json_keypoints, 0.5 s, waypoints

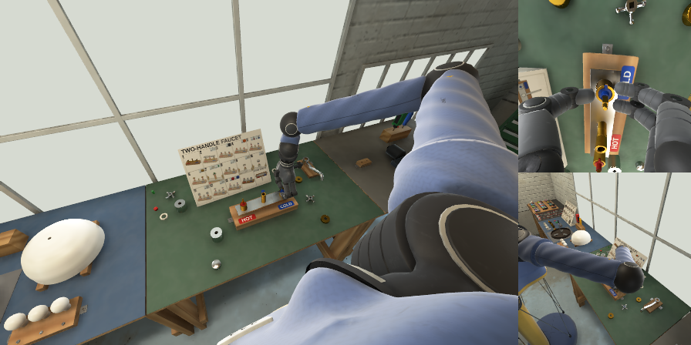R 558 -492 97, 1 1 -100, -98 21 0, 28, tips 0 -27 159, 15 24 160, -15 24 160. Base. Camera 122 -56 840, 58 -40 -71, -57 -82 0
{"arm": {"points": [557.0, -492.6, 216.6, 581.4, -496.8, 96.7, 534.1, -486.8, 96.5], "thumb": [0.0, -26.6, 159.4], "index": [15.2, 24.0, 159.9], "middle": [-15.2, 24.4, 160.0]}, "base": [0.0, 0.0, 0.000]}

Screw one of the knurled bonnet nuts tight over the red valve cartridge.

{"arm": {"points": [556.9, -492.0, 216.9, 579.3, -495.6, 97.0, 536.3, -487.0, 96.8], "thumb": [0.0, -23.7, 158.8], "index": [15.2, 23.0, 159.9], "middle": [-15.2, 22.5, 160.1]}}
